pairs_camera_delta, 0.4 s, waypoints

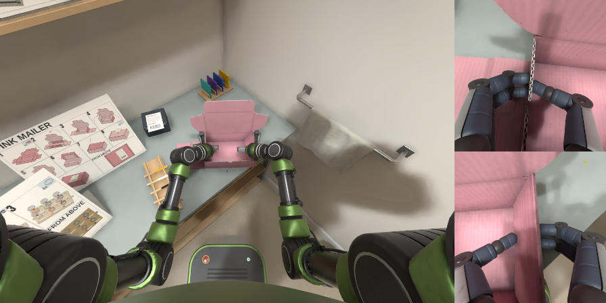R 118 -18 923, -3 -11 99, 100 -4 3, 29, tips 0 -27 128, 12 19 129, -12 20 129. L -104 -23 926, -4 -18 98, 100 -5 4, 0, tips 0 7 128, 12 -8 130, -12 -8 129. Base. Head 0 58. Camera 800, 0 -53 -85

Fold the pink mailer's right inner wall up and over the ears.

R: position x=+4 y=+1 z=+6 rotation rx=+3.8 ry=+0.6 rz=-0.3 grip=-21 thumb thumb_x=+0 thumb_y=+7 thumb_z=-1 index index_x=+0 index_y=-7 index_z=-1 middle middle_x=+0 middle_y=-6 middle_z=-1 | L: position x=+0 y=+2 z=+4 rotation rx=-0.4 ry=+0.1 rz=+0.0 thumb thumb_x=+0 thumb_y=-6 thumb_z=-3 index index_x=+0 index_y=+7 index_z=-3 middle middle_x=+0 middle_y=+10 middle_z=-7 | base forward=+0 left=+0 turn_left=+0.0
